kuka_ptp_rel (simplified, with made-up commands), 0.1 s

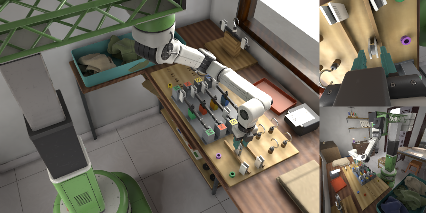R joints -25 50 98 105 -50 -93 17, 614 -247 87, 0 0 -100, -99 15 0, 34. Torso joints 557. Base. Camera -27 -802 1223, 28 60 -75, 90 -44 -2

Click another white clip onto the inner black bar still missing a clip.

PTP_REL {A1 -0.17, A2 -0.50, A3 0.62, A4 -0.78, A5 0.62, A6 0.84, A7 0.36}
GRIP(27.9)
